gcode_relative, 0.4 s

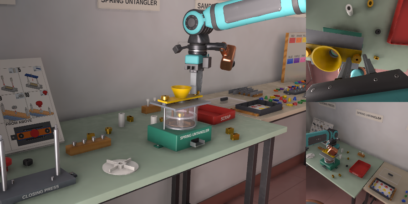R 540 56 169, 0 0 -100, 33 -94 0, 34. Camera -207 982 396, 70 -68 -23, -69 -72 2

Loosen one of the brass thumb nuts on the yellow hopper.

G4 P0
